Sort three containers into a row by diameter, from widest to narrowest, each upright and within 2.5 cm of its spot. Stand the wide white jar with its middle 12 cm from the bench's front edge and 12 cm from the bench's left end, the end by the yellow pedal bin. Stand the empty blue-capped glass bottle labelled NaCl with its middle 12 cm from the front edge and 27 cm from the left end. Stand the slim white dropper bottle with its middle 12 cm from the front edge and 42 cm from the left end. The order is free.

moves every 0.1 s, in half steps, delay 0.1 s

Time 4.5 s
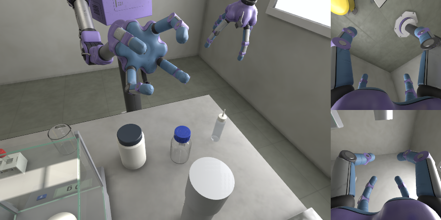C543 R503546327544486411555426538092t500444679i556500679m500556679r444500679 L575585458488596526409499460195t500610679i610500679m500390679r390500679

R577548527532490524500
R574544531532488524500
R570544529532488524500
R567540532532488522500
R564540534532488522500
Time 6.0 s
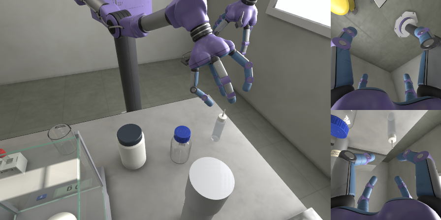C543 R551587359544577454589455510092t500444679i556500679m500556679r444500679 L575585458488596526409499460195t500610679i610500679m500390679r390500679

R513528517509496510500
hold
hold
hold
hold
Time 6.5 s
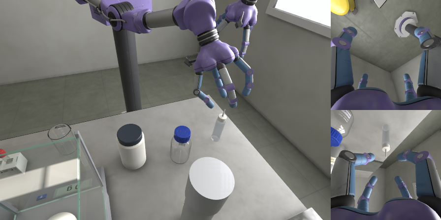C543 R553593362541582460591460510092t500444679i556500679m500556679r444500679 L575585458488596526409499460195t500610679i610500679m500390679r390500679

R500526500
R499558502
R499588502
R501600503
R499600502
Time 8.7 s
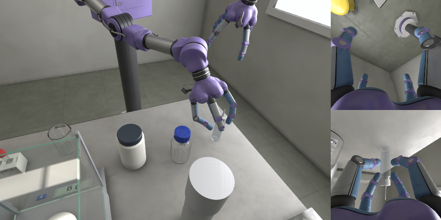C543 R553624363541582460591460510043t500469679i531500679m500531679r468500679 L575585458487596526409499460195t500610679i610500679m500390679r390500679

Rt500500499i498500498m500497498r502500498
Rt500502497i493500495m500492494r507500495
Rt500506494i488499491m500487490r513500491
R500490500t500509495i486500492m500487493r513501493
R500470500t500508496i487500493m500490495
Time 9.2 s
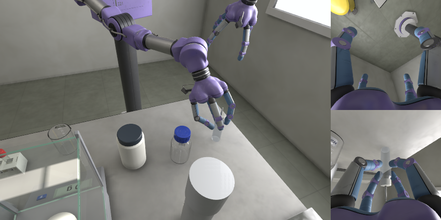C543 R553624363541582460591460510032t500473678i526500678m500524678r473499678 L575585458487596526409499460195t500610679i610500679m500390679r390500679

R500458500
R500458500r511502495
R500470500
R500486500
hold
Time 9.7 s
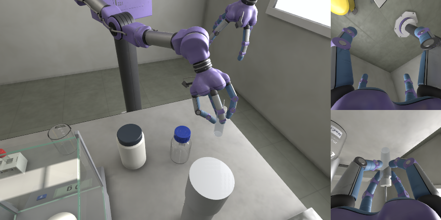C543 R553615363541582460591460510031t500474678i525500678m500524677r474499677 L575585458487596526409499460195t500610679i610500679m500390679r390500679

hold
R476500506
R450498516500502500500
R424500522502504501500
R415498523504508501500
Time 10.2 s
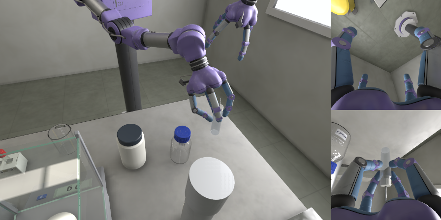C543 R548615364541582460591460509031t500474678i525500678m500524677r474499677 L575585458487596526409499460195t500610679i610500679m500390679r390500679

R407498524506510502500
R400498524506512502500
R396500523505514504500t500508496i487499493
R396500518507514505500
R395498514507512505500
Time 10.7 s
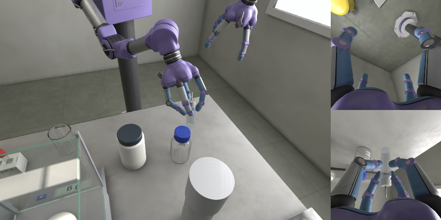C543 R524614371536584459592460500031t500474678i525500678m500524677r474499677 L575585458487596526409499460195t500610679i610500679m500390679r390500679

R395498509507512505500
R394500505507514505500
R394500498508514503500
R393502492508514503500
R394506488508512503500
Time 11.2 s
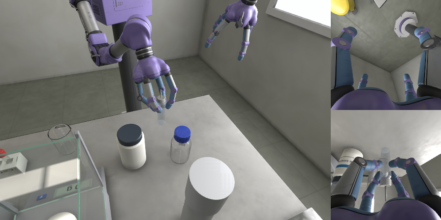C543 R496613373529586459592463487031t500474677i525500678m500524677r474499677 L575585458487596526409499460195t500610679i610500679m500390679r390500679

R402516489505510504500i487498493m499491496
R413528488503508503500
R439534491
R466534494
R485532499502500501500
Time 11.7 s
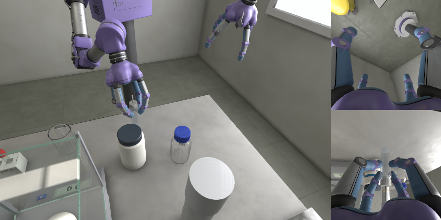C543 R473618371525588459591465479031t500474677i525499678m500524677r474499677 L575585458487596526409499460195t500610679i610500679m500390679r390500679

R496526501
R500516500
hold
R500500500
hold
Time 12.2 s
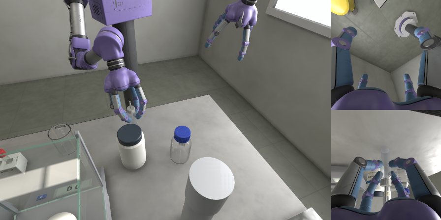C543 R471624371524588460591465478031t500474677i525499678m500524677r474499677 L575585458487596526409499460195t500610679i610500679m500390679r390500679

hold
R500498500t500505497i492499496m500495498r506501497
Rt500501500i499500500m500499500r501500500
R500496500t500498500i502500500m500502500r498500500
Rt500496500i504500500m500503500r497500500
R500496500t500492500i509500500m500509500r492500500
R500492500t500479500i522500500m500523500r479501500
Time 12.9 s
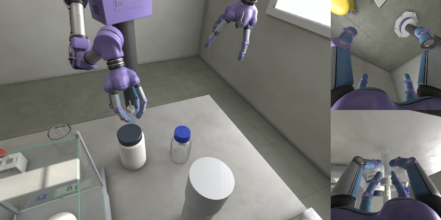C543 R471623371524588460591465478037t500471678i528500678m500527678r471499678 L575585458487596526409499460195t500610679i610500679m500390679r390500679

R500472500t500470501i531500501m500532501r469501501
R500446500t500469501i537500500m500538501r462501501
R501420498500502500500t500472501i530500500m500531501r470500501
R501404492503504503500
R504402472507504505500
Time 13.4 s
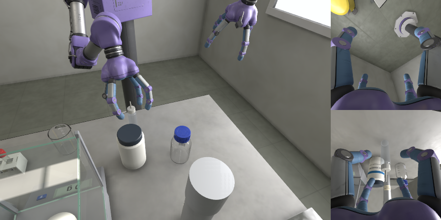C543 R471610370524588460591465477121t500430679i570500679m500571679r429500679 L575585458488596526409499460195t500610679i610500679m500390679r390500679

R509414450509502505500
R511448427510504508500
R513478415514504509500
R512500419516504510500
R509506433513502511500
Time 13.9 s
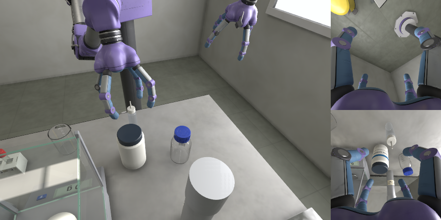C543 R473596354517594470592474471131t500425679i575500679m500576679r425500679 L575585458488596526409499460195t500610679i610500679m500390679r390500679

R507512445511502510500
R510512448512502508500
R508514448508502507500
R507510451504502506500
R504508470
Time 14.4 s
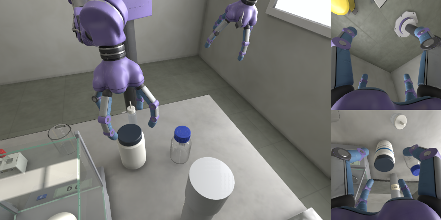C543 R475598341509598481593485468131t500425679i575500679m500576679r425500679 L575585458488596526409499460195t500610679i610500679m500390679r390500679

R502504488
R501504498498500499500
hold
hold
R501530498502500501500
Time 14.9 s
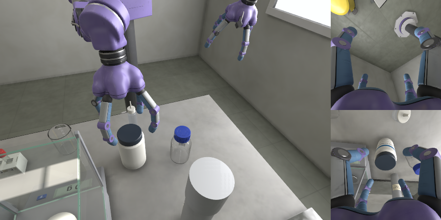C543 R475599338509598482593485467131t500425679i575500679m500576679r425500679 L575585458487596526409499460195t500610679i610500679m500390679r390500679

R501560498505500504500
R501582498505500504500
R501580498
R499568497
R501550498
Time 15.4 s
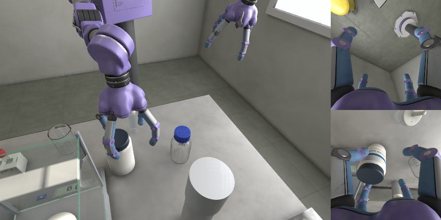C543 R475615338507599484594488467131t500425679i575500679m500576679r422500679 L575585458488596526409499460195t500610679i610500679m500390679r390500679

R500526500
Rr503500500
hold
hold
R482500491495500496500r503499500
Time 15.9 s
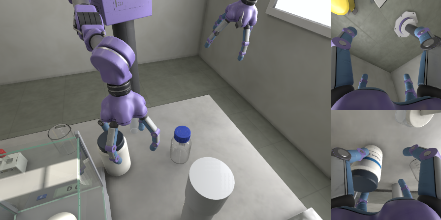C543 R475620338507598484594488467131t500425679i575500679m500576679r423501679 L575585458487596526409499460195t500610679i610500679m500390679r390500679

R462500482489500494500
R448504479486500493500
R448502479486502493500
R459500483489500494500r499500500
R472498488493500495500
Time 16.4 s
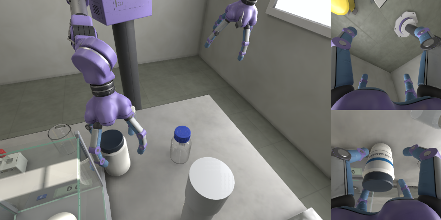C543 R465620333512596474593480468132t500425679i575500679m500576679r426500679 L575585458487596526409499460195t500610679i610500679m500390679r390500679

R485500495496500499500
hold
Rr499500500
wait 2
Rt500511500i488500500m500489500r512500500
hold
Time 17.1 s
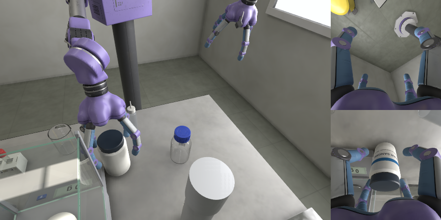C543 R462620332513595472593478469131t500425679i575500679m500575679r425500679 L575585458487596526409499460195t500610679i610500679m500390679r390500679

Rt500511500i488500500m500488500r512500500
Rt500512500i488500500m500488500r512500500
Rt500512500i488500500m500488500r512500500
Rt500513500i488500500m500487500r512500500
Rt500512500i488500500m500487500r513500500
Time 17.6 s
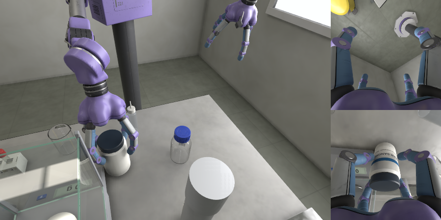C543 R462620332513595472593478469092t500445679i556500679m500557679r444500679 L575585458487596526409499460195t500610679i610500679m500390679r390500679

Rt500506499i495500500m500494499r500500499
Rt500500499i495500500m499499499
Rt500508497i493500498m499489497r511500497
Rt500519494i479500493m500475492r528500492
Rt500528490i467500486m501462485r541500485
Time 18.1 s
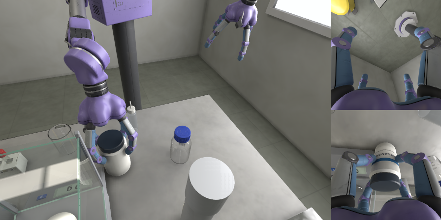C543 R463620332513595472593478469082t500450679i548500679m500552679r446500679 L575585458487596526409499460195t500610679i610500679m500390679r390500679

R504486501t500530488i463500483m500459482r543499483
R511464504m499459482r541499483
R523448506i463501483m497459482
R530446511r540498483
R526464509
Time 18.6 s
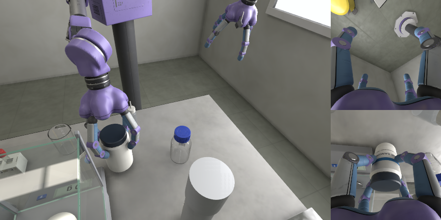C543 R466613333513595472593478469080t500451679i547499678m502550679r448501679 L575585458487596526409499460195t500610679i610500679m500390679r390500679

R513482505
hold
hold
hold
R501468503
R505440504
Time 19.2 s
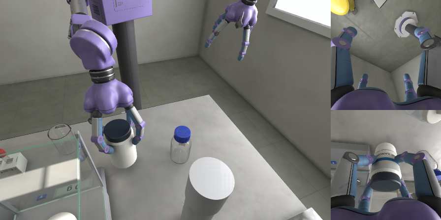C543 R468610334513595472593479469080t500451679i547499678m501550679r448501679 L575585458488596526409499460195t500610679i610500679m500390679r390500679

R513414511500498500500
R524408523500494500500
R542416538500494500500
R560438553500492500500
R575468565502492501500
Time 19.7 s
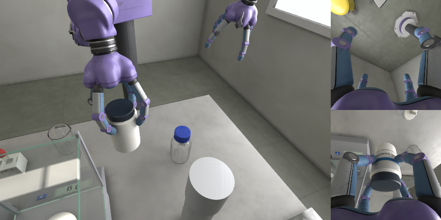C543 R473592338514595472593478472080t500451679i547499678m501550679r448501679 L575585458487596526409499460195t500610679i610500679m500390679r390500679

R580486569502492501500
R583496572502490501500
R583498572502490501500m496460482
R583500572502492501500
R581498571500492500500
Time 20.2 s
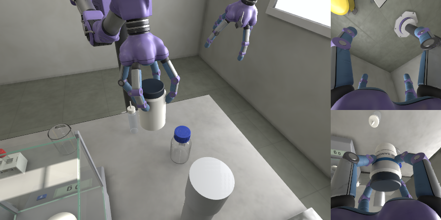C543 R494588356515595474595479479080t500451679i547499678m501550679r448501679 L575585458487596526409499460195t500610679i610500679m500390679r390500679

R581496571500490500500
R581496571502490501500
R583496572502492501500
R581498571502492501500
R581496571500490500500
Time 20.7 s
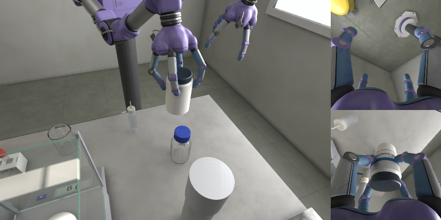C543 R516588374517596476597480486080t500451679i547500678m501550679r448500679 L575585458487596526409499460195t500610679i610500679m500390679r390500679

R581500569500490500500
R578516568501492498500
R569538563502492501500
R553564549502492501500
R537582532500492500500
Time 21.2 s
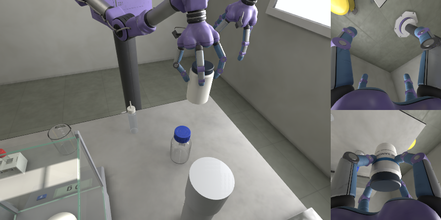C543 R536592391518596478598480494080t500451679i547500678m501550679r448500679 L575585458488596526409499460195t500610679i610500679m500390679r390500679

R519594517501494498500i463502483r540498484
R508592507
R501574503
R498552499
R498532499
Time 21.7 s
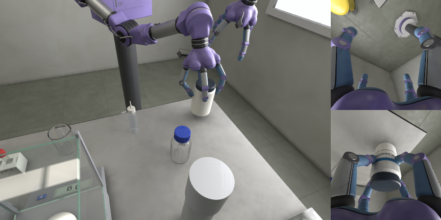C543 R542615396519596479598480498080t500451679i547500678m500550679r448500679 L575585457488596526409499460195t500610679i610500679m500390679r390500679

R498520499
R499510502
hold
hold
hold
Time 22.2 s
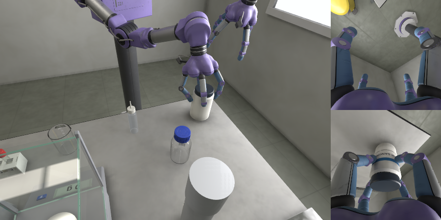C543 R542620396519596479598480498080t500451679i547500678m500550679r448500679 L575585458487596526409499460195t500610679i610500679m500390679r390500679

R499502497t500522492i471500488m498469488r531499489
Rt500508498i490500497m499489497r511500498
R501500498t500499500i501500500m500501500r499500500
R500494500t500497500i503500500m500503500r497500500
R500472500t500495500i504500500m500504500r496500500
R500444500t500483500i519500500m499516500r484500500
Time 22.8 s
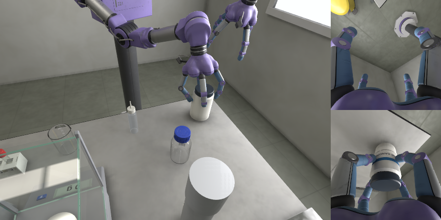C543 R542619396519596479598480498086t500449679i550500679m500554679r445500679 L575585458487596526409499460195t500610679i610500679m500390679r390500679

R500416500500500500500t500484500i519500500m499518500
R499402496i514500500m500512500r491500500
R487412470496502499500m500503500
R470436441495504496500
R458472415494506494500
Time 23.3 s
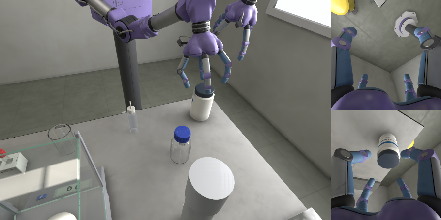C543 R540598392520595477598479497117t500432679i567500679m500569679r432500679 L575585458487596526409499460195t500610679i610500679m500390679r390500679

R456492404492506493500
R453508400490508492500
R453508400490508492500
R453512400490508492500
R453510400490508492500
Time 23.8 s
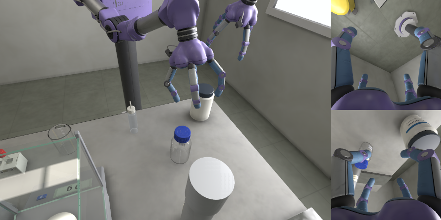C543 R528597367524592469596473493116t500432679i568500679m500568679r432500679 L575585458487596526409499460195t500610679i610500679m500390679r390500679

R454512403490506492500
R456510408490506492500
R464508423
R473506444495502496500
R487502470
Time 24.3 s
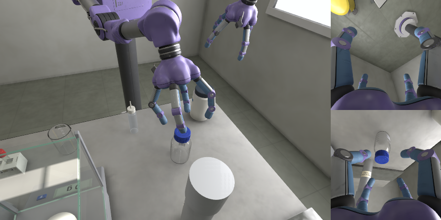C543 R517599344527589463594467490116t500432679i568500679m500568679r432500679 L575585457488596526409499460195t500610679i610500679m500390679r390500679

hold
hold
hold
hold
R500526500
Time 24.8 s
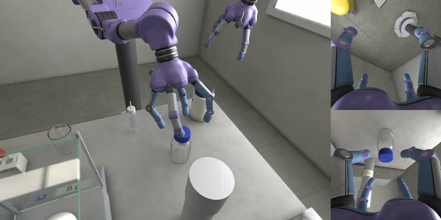C543 R516599342527588462594467490116t500432679i568500679m500568679r432500679 L575585458487596526409499460195t500610679i610500679m500390679r390500679

R500554500
R500584500
R500592500
R500592500
R500580500
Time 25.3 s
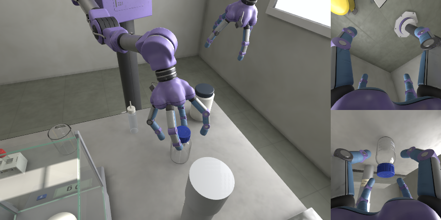C543 R516617342527588462594467490116t500432679i568500679m500568679r432500679 L575585458488596526409499460195t500610679i610500679m500390679r390500679

R500560500
R500538500
R500518500
hold
hold
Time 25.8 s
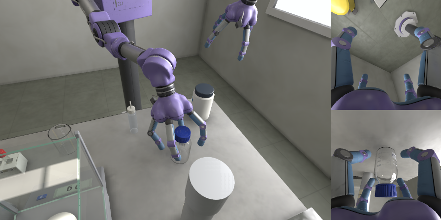C543 R516628342527588462594467490116t500432679i568500679m500568679r432500679 L575585458488596526409499460195t500610679i610500679m500390679r390500679

hold
Rt500512500i488500500m500488500r512500500
hold
Rt500512500i488500500m500487500r512500500
Rt500513500i488500500m500487500r513500500
Rt500513500i488500500m500487500r513500500
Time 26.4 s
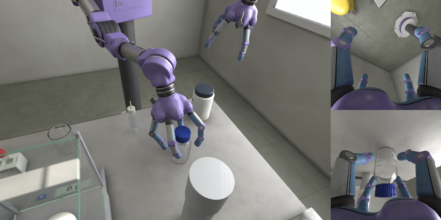C543 R516628342527588462594467490091t500445679i556500679m500556679r444500679 L575585458487596526409499460195t500610679i610500679m500390679r390500679

Rt500513500i488500500m500487500r513500500
Ri487500500m500487500r513500500
Rt500502499i499500500m500497499r503500499
Rt500511495i487500494m500483493r516500493
Rt500521490i473500487m500470485r530500486
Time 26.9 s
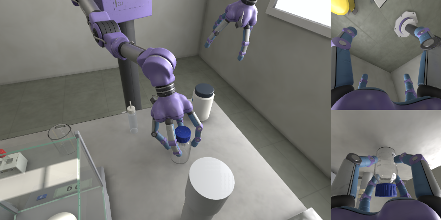C543 R516628342527588461594467490070t500456680i545500680m500545680r454500680 L575585458487596526409499460195t500610679i610500679m500390679r390500679

Rt500528487i463500481m500461479r539500480
Rm499462481r537500482
R500490500t500526488i465500483
R500472500
R500458500r536501483
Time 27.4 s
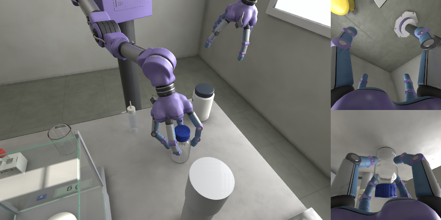C543 R516627342527588462594467490066t500457678i543500678m501543679r457499678 L575585458487596526409499460195t500610679i610500679m500390679r390500679

R500456500
R500468500
R500482500
hold
hold
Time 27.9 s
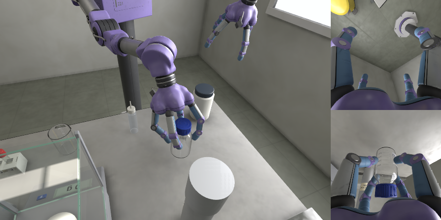C543 R516619342527588462594467490066t500457678i543500678m501543679r457499678 L575585458487596526409499460195t500610679i610500679m500390679r390500679

Ri465499483m498463482r536502483
R501498504
R495496526
R488498553502502501500
R481500576501504503500
R479498588501504503500
